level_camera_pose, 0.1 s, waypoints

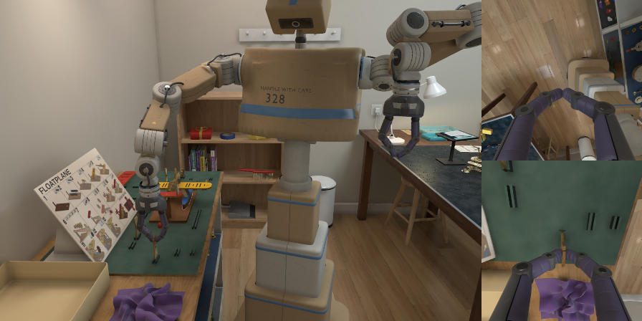R -273 577 996, 0 100 0, 100 0 -3, 0, tips 0 -5 145, 0 9 145. L 399 275 892, 0 100 0, -94 0 33, 0, tips 0 9 145, 0 -5 146. Base. Camera 667, 0 31 95, 100 1 0
R432644499500600500600500497000t500500500i500500500 L600569473500600500406500533000t500500500i500500500 B500500500

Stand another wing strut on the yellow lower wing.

R428638511500600500600500497000t500526482i500460470 Lt500498499i500504498 B501500500
